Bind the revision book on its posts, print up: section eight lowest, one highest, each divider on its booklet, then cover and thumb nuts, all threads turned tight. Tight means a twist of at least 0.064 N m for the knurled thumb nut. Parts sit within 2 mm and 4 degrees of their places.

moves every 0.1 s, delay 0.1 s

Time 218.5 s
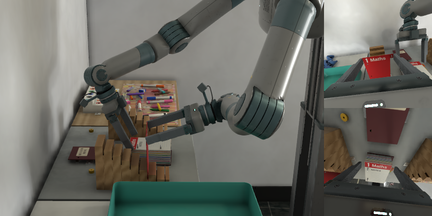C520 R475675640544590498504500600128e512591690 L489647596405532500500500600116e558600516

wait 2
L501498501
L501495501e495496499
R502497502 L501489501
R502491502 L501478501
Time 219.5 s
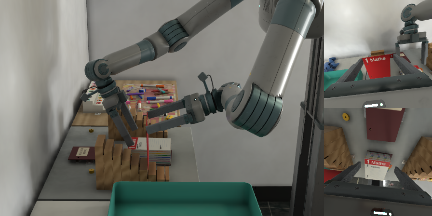C520 R476668643541591498504500600128e512592700 L489636596406533500500500600116e556597514

R509454543500499509500e499493572 L501488511
R511453550500499511500e496480580 L501495527
R511453554500499511500e498473581 L500498544500500499500
R513456555500499511500e501468578 L498500558500500496500
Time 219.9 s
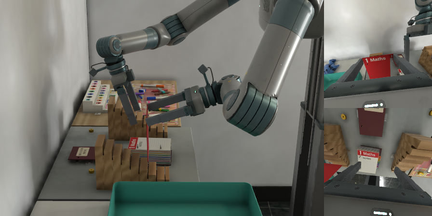C520 R479651660528596499503500600128e512588726 L489634605406533500500500600116e552600520

R513461556500499511500e507471572 L495500566500500491500
R512469556500498511500e514476566 L491502569500500485500
R512478555500498511500e521483561 L489504568500501480500
R511487554500499512500 L487506563500501477500
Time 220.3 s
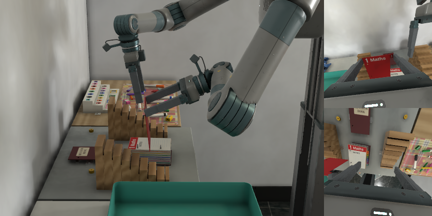C520 R482642677516599499501500600128e516579749 L486635625411546499499500600116e542608541

R511493552500499512500 L488508554500502476500
R510497545501499510500 L488509538500502475500
R508498537501499508500 L489511522500501475500
R505499524 L490513510500501475500e480489514
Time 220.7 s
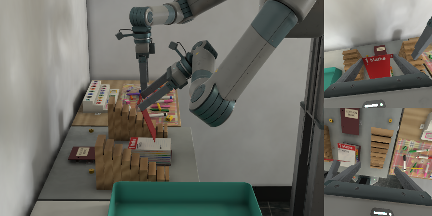C520 R485640693503600500500500600128e526577766 L482638640427569500501501600116e533608557

R503499514500500503500 L491515503501501475500e482488508
L492517501501501475500
R502499502500500501500 L492519500500501475500
L494520500500501476500
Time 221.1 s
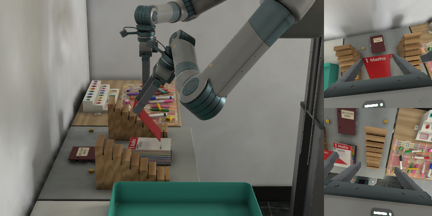C520 R486640697500600500500500600128e529576770 L478644641450587501502500600116e528604560

L496521501500501476500
L498522501500500476500
R501499499 L499524500500500475500
L501525500500500476500
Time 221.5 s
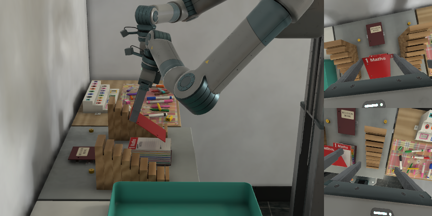C520 R486640697500600500500500600128e529576770 L477653642480598500503500600116e524602564

L502526500500501476500
L504526500500501476500
L506527500499501476500
L508527500499501476500
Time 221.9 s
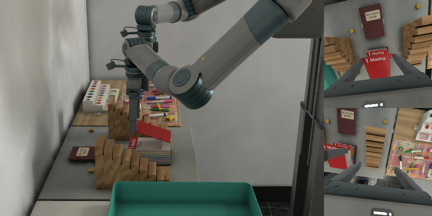C520 R486640697500600500500500600128e529576770 L478662642509600499504500600116e521601572

L509526500499500478500
L508519500500500483500
L507512500500500489500
L505506499
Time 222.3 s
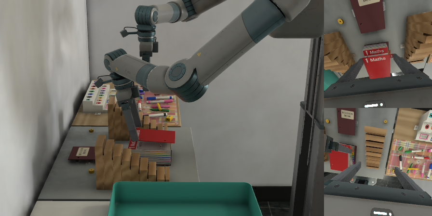C520 R486640697500600500500500600128e529576770 L480669642527596499504500600116e519599580

hold
hold
hold
hold
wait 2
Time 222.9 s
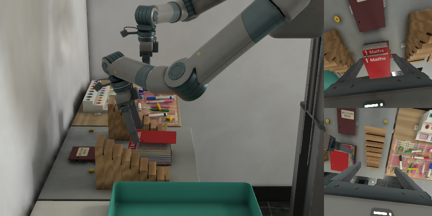C520 R486640697500600500500500600128e529576770 L480669642529596499504500600116e519599581

R501499497 L501499498
hold
hold
L501499498
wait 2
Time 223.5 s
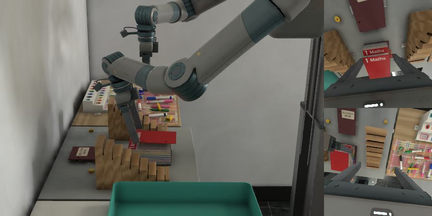C520 R486640696500600500500500600128e529576769 L480669642529596499504500600116e519599580

hold
L499499499
L497500499500500499500
L496501500
L495501500
L495501500
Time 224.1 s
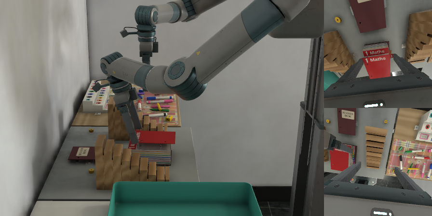C520 R486640696500600500500500600128e529576769 L479670642530595499504500600116e518598582

L494501499
L494500499
L494500499
L496501500
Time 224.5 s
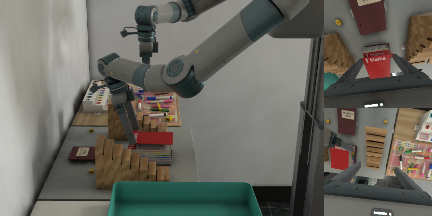C520 R486640696500600500500500600128e529576769 L477671642530595499504500600116e517597583

L497504500
L499505499
L500506499
L501505499
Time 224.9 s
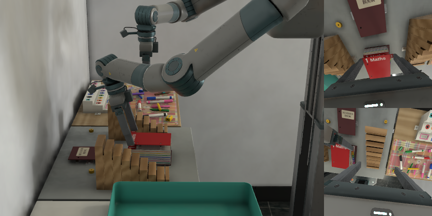C520 R486640696500600500500500600128e529576769 L475672642530595499504500600116e517597585

L501505499
L500504499
hold
hold
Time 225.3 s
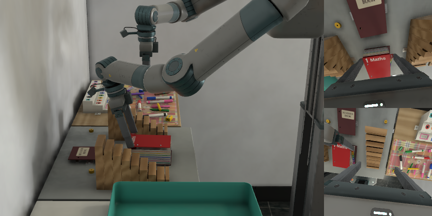C520 R486640696500600500500500600128e529576769 L475674642530595499504500600116e517597585

L501499498
L503499498
L504500499
hold
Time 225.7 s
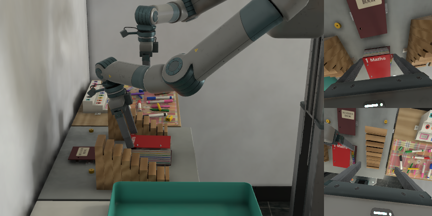C520 R486640696500600500500500600128e529576769 L475674642530596499504500600116e517597585

L501500500
L499500500500500500500
L498500500
L498500499
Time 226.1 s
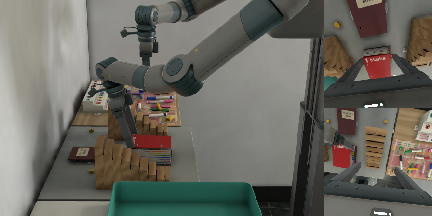C520 R486640696500600500500500600128e529576769 L475674642530595498504501600116e517597586

L501500498
L503499498
L504499499
hold
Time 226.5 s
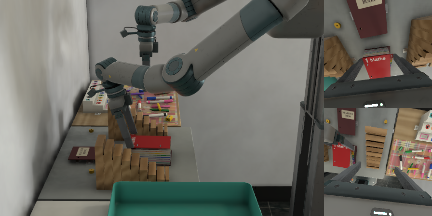C520 R486640696500600500500500600128e529576769 L475674642529596498504500600116e518598585

L501499500
L500500500
L498500500
L499499499
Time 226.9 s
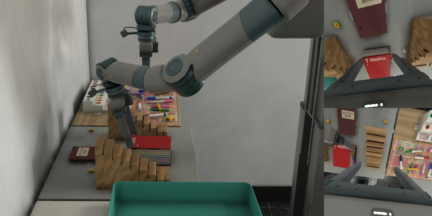C520 R486640696500600500500500600128e529576769 L475675642530595498504501600116e517597586

L501499498
L502499498500500501500e498497498
L502500499500500502500
L502500499500500503500
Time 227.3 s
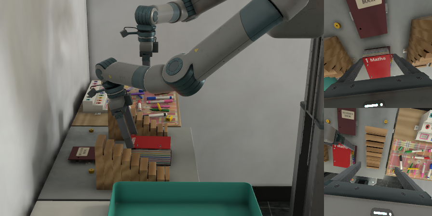C520 R486640696500600500500500600128e529576769 L475675642529596498504501600116e517597585

L501499499501500504500
L501499499
hold
hold
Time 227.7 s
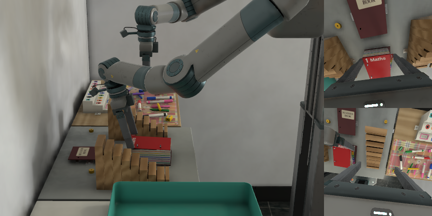C520 R486640696500600500500500600128e529576769 L475675642526597499504500600116e518598583

L502500499
L502499499500499501500
L502499498500498501500
L502499498500497501500
L502499497500497500500
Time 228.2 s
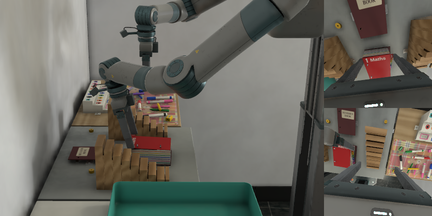C520 R486640696500600500500500600128e529576769 L475675642526597499503500600116e518598582

L502499498500497500500
hold
hold
hold
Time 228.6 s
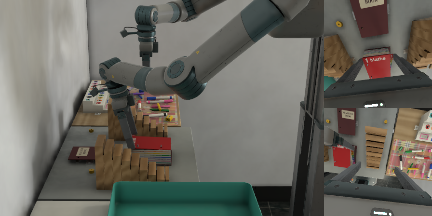C520 R486640696500600500500500600128e529576769 L476675641526597499501500600116e519598582

L501499499500499500512
hold
hold
hold
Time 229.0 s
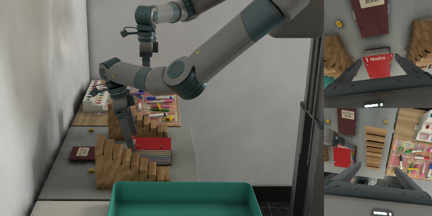C520 R486640696500600500500500600128e529576769 L476675641526597500500500600128e519598582

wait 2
L501497499
L499491499500500501500
L494484499500500503500
L481480500500500507500
L466481500500500512500
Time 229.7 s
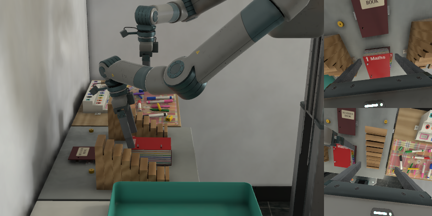C520 R486640696500600500500500600128e529576769 L474672641524597499500500600128e518597581

L450487500500500517500
L440496500500500521500
L435507500500500523500
L437516500500500523500
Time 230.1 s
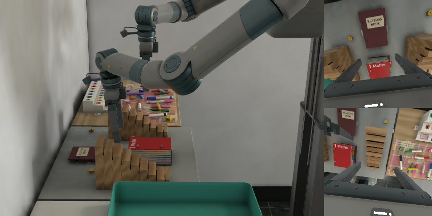C520 R486640696500600500500500600128e529576769 L458669642505600499500501600128e514593582

L449523500500500519500
L464525500500500514500
L480520499501500509500
L492514499
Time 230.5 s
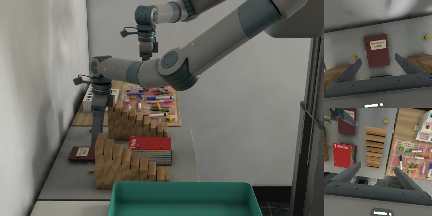C520 R486640696500600500500500600128e529576769 L440677642485599499500501600128e514593587

hold
L500503499500500501500
L501500499
hold
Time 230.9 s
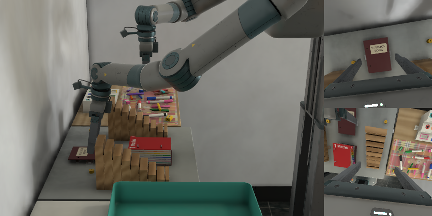C520 R486640696500600500500500600128e529576769 L439679642483598500500500600128e515594588

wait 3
L502499499
hold
L502498499
hold
hold
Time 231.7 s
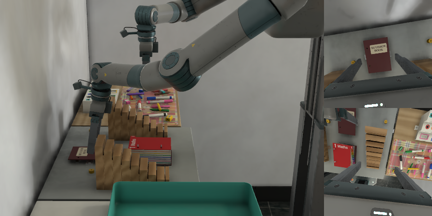C520 R486640696500600500500500600128e529576769 L440679642483598500500500600128e515594587

hold
L501502499
L500506499
L499511499
L498514499
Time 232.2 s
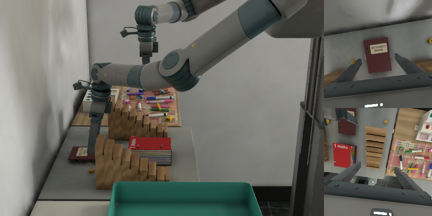C520 R486640696500600500500500600128e529576769 L440680642483599500500500600128e515594589

L498515498
L499513499
L499510499
hold
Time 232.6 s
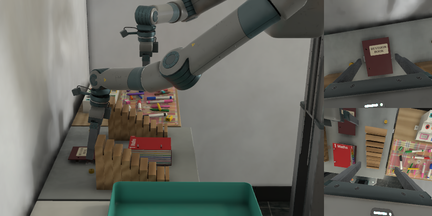C520 R486640696500600500500500600128e529576769 L438686642483599500500500600128e515594592

L500502499
hold
hold
hold
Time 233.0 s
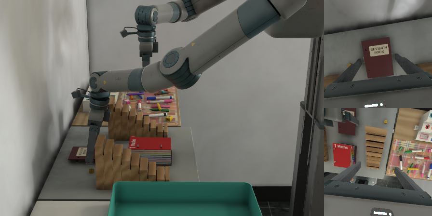C520 R486640696500600500500500600128e529576769 L438687642483598500500500600128e515594593

L502498499500500500468
hold
hold
hold
hold
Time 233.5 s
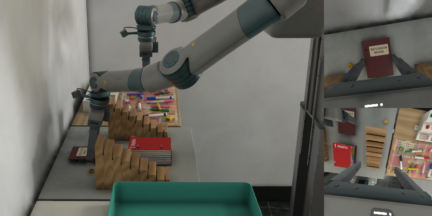C520 R486640696500600500500500600128e529576769 L438687642483599500500500600104e515594593

L501498499
L501495499
L501483499e495495492
L502469499e493494484
L508456499e494494474
L517451498e497496469
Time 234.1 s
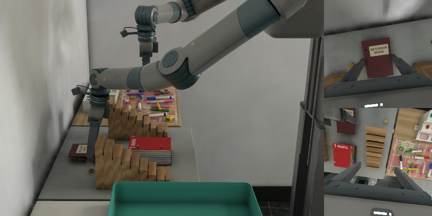C520 R486640696500600500500500600128e529576769 L438681642482598500500500600104e514593587

L533456498500501500500
L549466497
L563480496
L570490496500501499500
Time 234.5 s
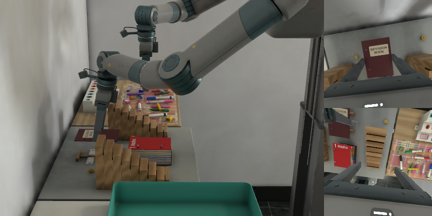C520 R486640696500600500500500600128e529576769 L449667641482598500501500600104e517597574

L573497496500501499500
L573502497500502499500e527522474
L569507497e527520478
L563511497e526518482
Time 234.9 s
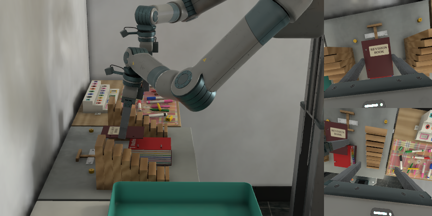C520 R486640696500600500500500600128e529576769 L473666640482598500502500600104e527605564

L547510497
L531507498
L516503498
hold
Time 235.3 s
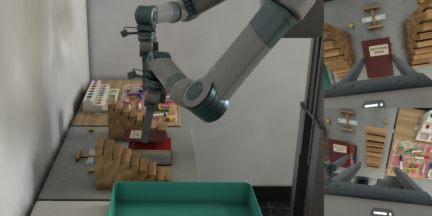C520 R486640696500600500500500600128e529576769 L488669640482598500502500600104e533608561

hold
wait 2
L502500500
L504501500
L505501500
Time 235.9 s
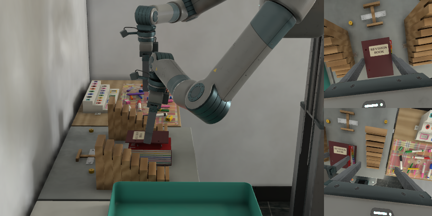C520 R486640696500600500500500600128e529576769 L489669640483599500502500600104e533609561

L505501500
L505501499
L505502499
L505503499
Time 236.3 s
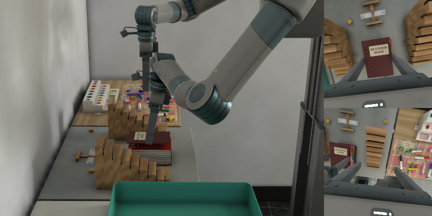C520 R486640696500600500500500600128e529576769 L490670640483599500503500600104e534609561

L504504499
L503505499
L502506499
L501505499
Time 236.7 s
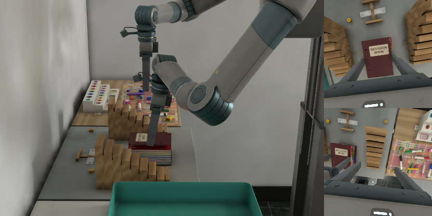C520 R486640696500600500500500600128e529576769 L491672640483599500503500600104e535610561

L500504500
L500503500
L499502500
L500500499
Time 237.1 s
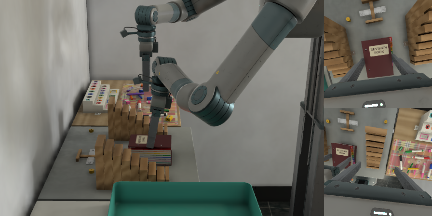C520 R486640696500600500500500600128e529576769 L491674640483599500503500600104e535611561

L502499498
L503499498
L504500499
L502500500
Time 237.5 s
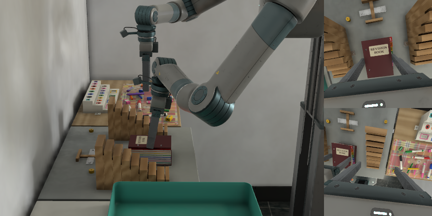C520 R486640696500600500500500600128e529576769 L491674639483598500503500600104e536611561

L501500501
L499500501
L498500500500500500500
L499500499
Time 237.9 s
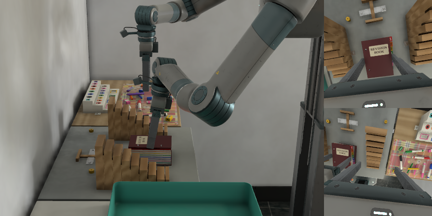C520 R486640696500600500500500600128e529576769 L491674640483599500503501600104e535611562

L501500498
L504499498
L505499499
L503499500
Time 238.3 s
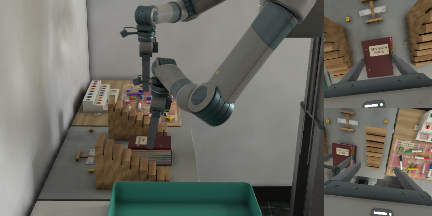C520 R486640696500600500500500600128e529576769 L491674640483598500503501600104e536611561

L501500501
L499500500
L497500500
L499499499
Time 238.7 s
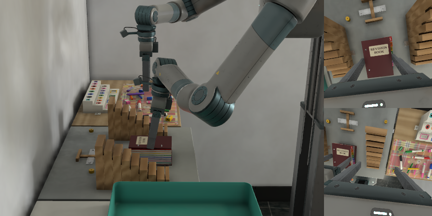C520 R486640696500600500500500600128e529576769 L491674640483599499503501600104e535611562

L501499498
hold
L502500499
hold
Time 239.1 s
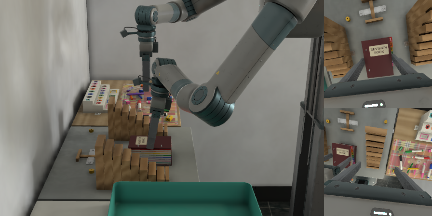C520 R486640696500600500500500600128e529576769 L491674640483598500503501600104e536611561

hold
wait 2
L502499499500499500500
L502499499500498500500
L502499499500497500500
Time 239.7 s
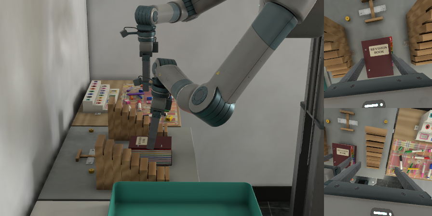C520 R486640696500600500500500600128e529576769 L491675640483598500502501600104e536611561

L502499499500496500500
hold
hold
hold
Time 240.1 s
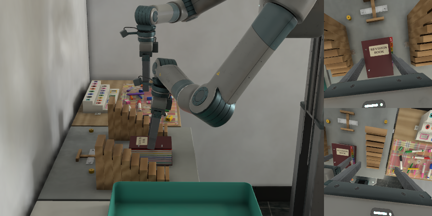C520 R486640696500600500500500600128e529576769 L491675640483598499499501600104e536611562

L501499500500499500524
hold
hold
hold
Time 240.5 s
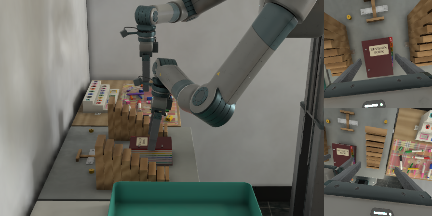C520 R486640696500600500500500600128e529576769 L491675640483598499498501600128e536612562

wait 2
L501498499
L501490499
L501479499
L501464499e487490498
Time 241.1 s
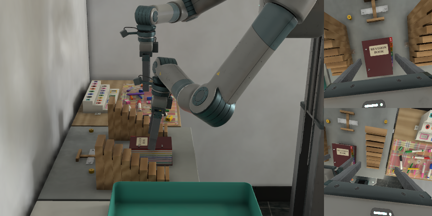C520 R486640696500600500500500600128e529576769 L492672640483598499498501600128e536611562

L501453499e482487498
L500445499
L500444499
L497451497500501499500e477478499
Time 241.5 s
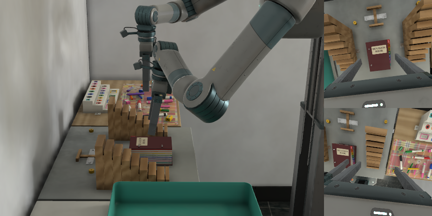C520 R486640696500600500500500600128e529576769 L491655640482598499498501600128e530607562

L492462494500502498500e472471492
L478476486500503497500e467460482
L464488478500504496500e471461478
L451495471500505495500e477465479
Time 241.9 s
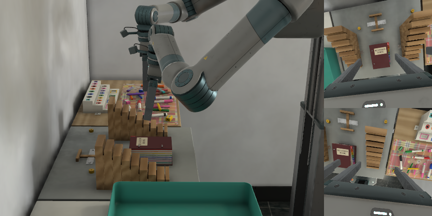C520 R486640696500600500500500600128e529576769 L483646635486599499502501600128e520596557

L444498467500506494500e482471483
L441498465500506494500e483473488
L440498464500506494500
L440498465500506494500
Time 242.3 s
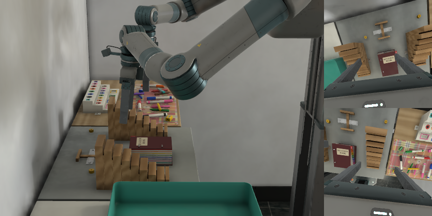C520 R486640696500600500500500600128e529576769 L466646625493600500508501600128e514586553

L441499466500506495500
L446502469500506496500
L455507473500505497500
L470518482500504498500
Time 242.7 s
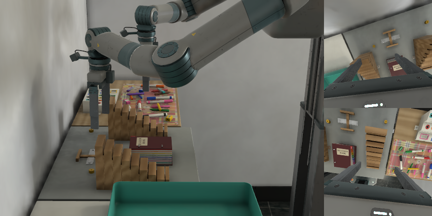C520 R486640696500600500500500600128e529576769 L445647614500600500516500599128e509579555

L483530489
L494542496
L500549498
L501551498
